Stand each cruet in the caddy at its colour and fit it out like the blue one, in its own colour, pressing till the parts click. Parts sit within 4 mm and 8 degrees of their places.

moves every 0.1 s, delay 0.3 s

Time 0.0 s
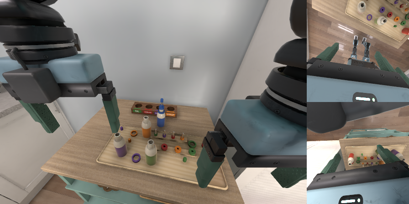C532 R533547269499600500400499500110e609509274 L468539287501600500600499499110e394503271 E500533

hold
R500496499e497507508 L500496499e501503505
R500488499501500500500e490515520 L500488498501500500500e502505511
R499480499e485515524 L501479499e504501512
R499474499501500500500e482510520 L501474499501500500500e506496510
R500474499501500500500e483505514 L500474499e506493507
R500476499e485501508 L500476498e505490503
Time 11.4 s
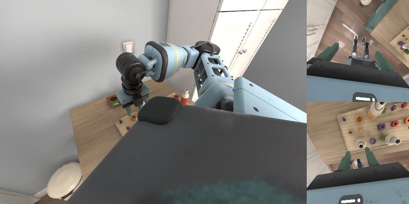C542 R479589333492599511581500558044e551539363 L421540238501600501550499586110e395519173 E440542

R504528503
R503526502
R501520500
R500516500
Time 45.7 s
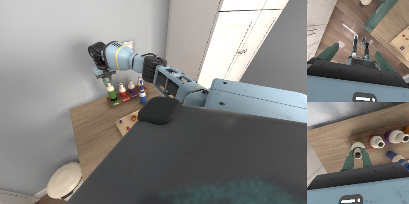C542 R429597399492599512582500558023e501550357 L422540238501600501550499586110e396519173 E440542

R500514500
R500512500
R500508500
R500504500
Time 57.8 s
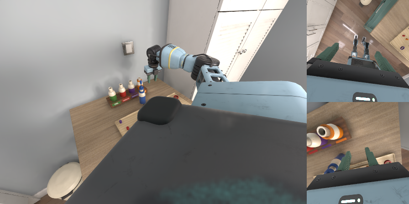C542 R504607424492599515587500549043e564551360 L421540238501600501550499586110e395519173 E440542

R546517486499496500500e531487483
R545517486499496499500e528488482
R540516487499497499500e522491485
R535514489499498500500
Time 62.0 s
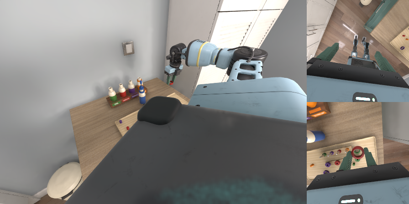C542 R528598412492599511582500558037e585542350 L421540238501600501550499586110e395519173 E440542

R446488499
R446489499
R445490499
R446490499e451504510
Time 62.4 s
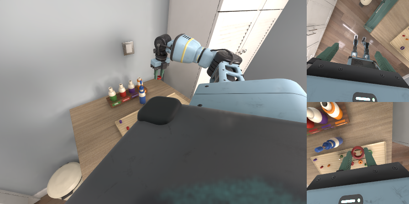C542 R506589412492599511581500558037e570548358 L421540238501600501550499586110e395519173 E440542

R446490499
R446490499
R446492499
R446496499
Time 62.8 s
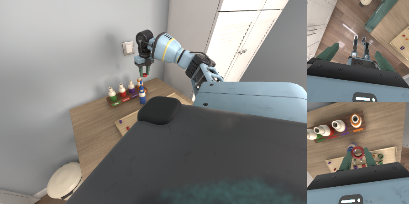C542 R483585411492599511581500558037e549552364 L421540238501600501550499586110e395519173 E440542

R448501499
R455511499
R466519499
R479524500
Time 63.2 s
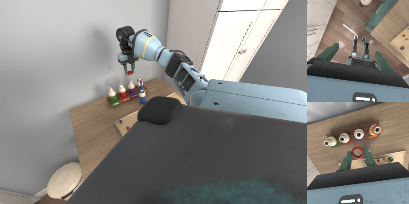C542 R460581411492599511582500558037e525551364 L421540238501600501550499586110e395519173 E440542

R490523501
R497517501
R499510500
R500504500
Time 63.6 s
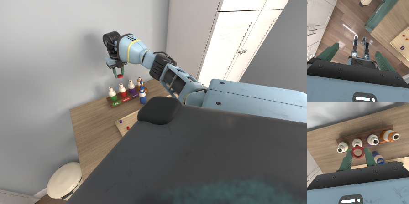C542 R445588410492599511581500558037e510551361 L421540238501600501550499586110e396519173 E440542

R500502500
hold
hold
hold
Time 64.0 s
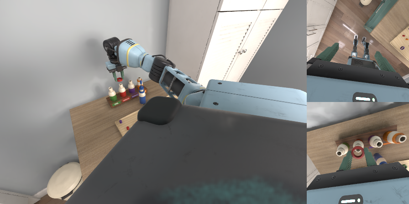C542 R444593411492599511581500558037e510553360 L421540238501600501550499586110e395519173 E440542

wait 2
R501505499
R501511499
R501516499
R500517499
R500518499
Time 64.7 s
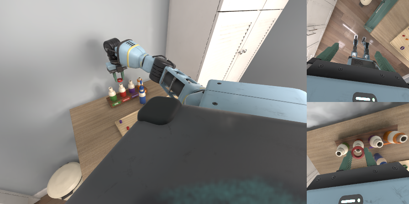C542 R444596410492599511581500558037e510555361 L421540238501600501550499586110e395519173 E440542

R500517500
R500514500
R500512500
R499509500
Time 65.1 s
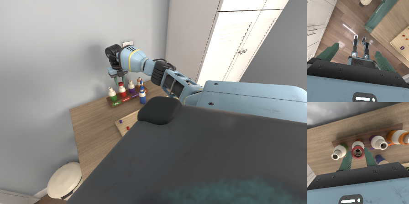C542 R444602410492599511582500558037e511557361 L421540238501600501550499586110e395519173 E440542

R499506500
hold
hold
hold
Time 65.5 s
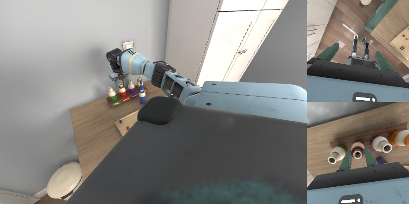C542 R444607410492599511582500558037e511560360 L421540238501600501550499586110e395519173 E440542

R501500500500500500515
hold
R500500500
hold
R500497500
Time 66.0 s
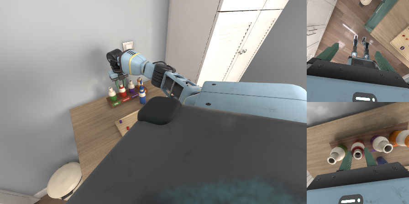C542 R444607410492599511582500558044e511560360 L421540238501600501550499586110e395519173 E440542

R500491500
R501485499
R502481497
R508485491500499500500
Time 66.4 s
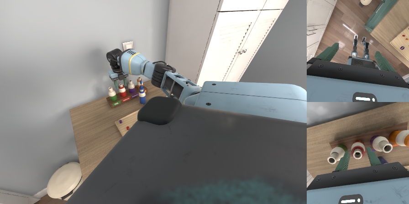C542 R444606410492599511582500558052e511559360 L421540238501600501550499586110e395519173 E440542

R516495481500497500500
R525506471500495500500
R530511464500493500500
R533514461499491500500
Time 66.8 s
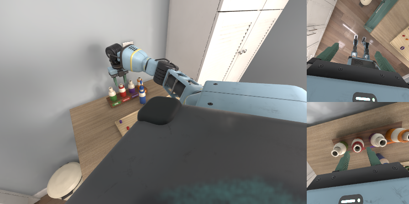C542 R448600406492599511580500560052e519558362 L421540238501600501550499586110e396519173 E440542

R533515460499490500500
R533515459499490500500
R533515459499490500500
R533515460499490500500
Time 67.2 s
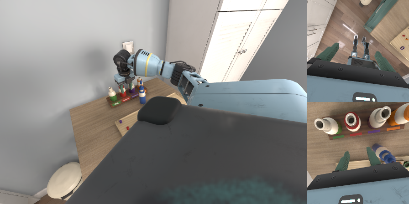C542 R459605393491599511574499568052e534561364 L421540238501600501550499586110e395519173 E440542

R533515460499490500500
R533514459498490500500
R532514460499490500500
R533514460499490500500
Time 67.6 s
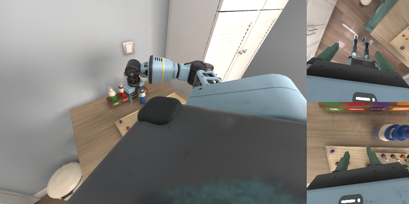C542 R473611375489599510563499578052e553559363 L421540238501600501550499586110e395519173 E440542

R532514461499490500500
R529513464499491500500
R525512469499493500500
R521512475499495500500
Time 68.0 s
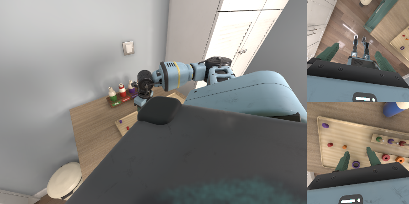C542 R487617358488599508551500586052e568552359 L421540238501600501550499586110e395519173 E440542

R516511481
R510510487
R506509493
R502506497500499500500
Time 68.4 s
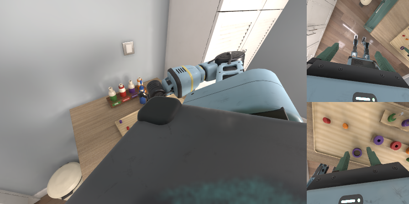C542 R497622346487599506542500591052e576546355 L421540238501600501550499586110e395519173 E440542

R500502500
hold
hold
hold
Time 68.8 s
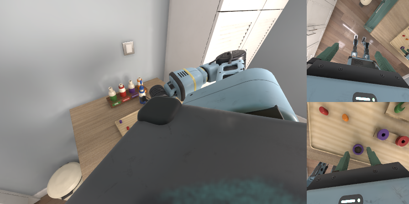C542 R499625343487599506542500591052e577545354 L421540238501600501550499586110e395519173 E440542

R500500500
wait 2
R500505500
R500511500
R500515500
R500515500
R500511500
R500507500
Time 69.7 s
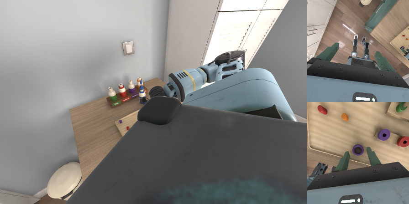C542 R499628343487599506542500591052e576547355 L421540238501600501550499586110e395519173 E440542

hold
hold
R500500500500500500460
R500500500500500500460
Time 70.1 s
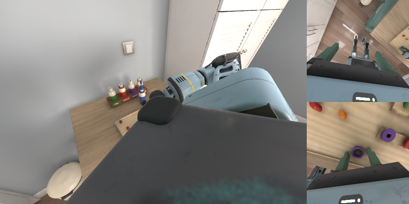C542 R499633343487599506542500591052e575548356 L421540238501600501550499586110e395519173 E440542

R500500500500500500460
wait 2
R500500500500500500460
R500500500500500500490
R500500500500500500490
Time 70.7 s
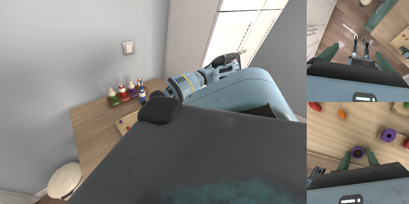C542 R499633343487599506542500591039e575548356 L421540238501600501550499586110e395519173 E440542

R500500500500500500490
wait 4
R500494500
R500486501
R499473503500502499500
R497461505500504499500
R495454511500506500500e508493495
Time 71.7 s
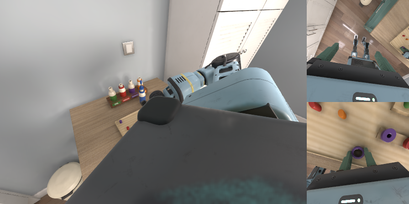C542 R499632343487599506542500591036e575548355 L421540238501600501550499586110e395519173 E440542

R492453517500507500500
R487454525500508500500
R485459530500507499500
R481463536500507500500
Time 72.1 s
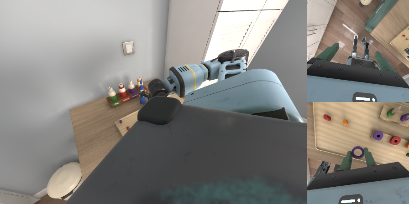C542 R497614347487599507548500588036e579544354 L421540238501600501550499586110e395519173 E440542

R479469539500507500500
R477474543501508500500
R476479545501508500500
R475483547501508500500
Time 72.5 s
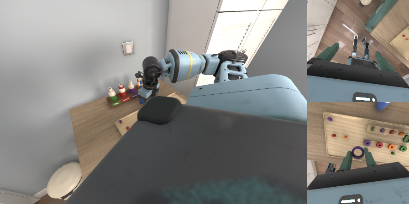C542 R491598358488599507556500583036e575546356 L421540238501600501550499586110e395519173 E440542

R475487547501507500500
R475488549501507500500
R475489549501508500500
R475490549502508500500
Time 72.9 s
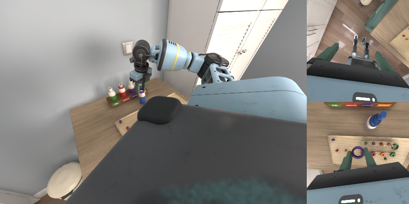C542 R481589377489599508565501576036e562551361 L421540238501600501550499586110e395519173 E440542

R474490549502508500500
R475494547502507500500
R477499545502507500500
R480509540502506499500
